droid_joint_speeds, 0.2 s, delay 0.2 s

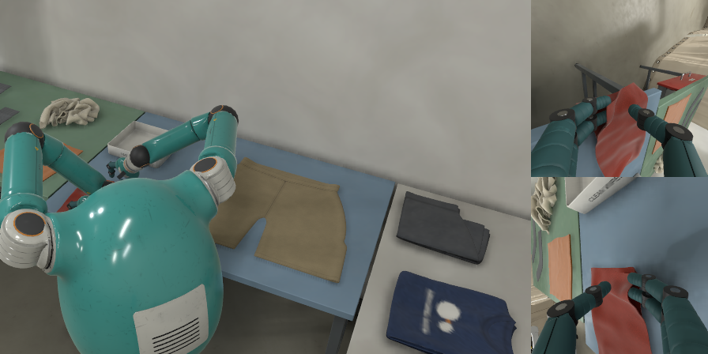R joints 85 59 -99 103 -145 43 65, 579 -179 844, 63 14 -76, -64 -46 -62, 22, tips 0 -20 145, 12 19 147, -12 19 146. L joints 115 11 -121 101 -115 69 158, 446 8 833, 57 24 -79, 65 46 61, 23, tips 0 21 145, 12 -20 146, -12 -19 146. Torso joints 478. Base. Camera -971 378 2093, 63 -50 -60, -56 -82 9

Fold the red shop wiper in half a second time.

[0.01, 0.01, 0.00, 0.01, 0.02, 0.01, -0.01, 0.82, 0.000, 0.000, 0.000, 0.000, 0.000, 0.000, 0.000, 0.000, 0.000, 0.01, 0.01, 0.01, 0.01, 0.01, 0.01, -0.01, 0.83, 0.000, 0.000, 0.000, 0.000, 0.000, 0.000, 0.000, 0.000, 0.000, 0.000, 0.000, 0.000, 0.00]
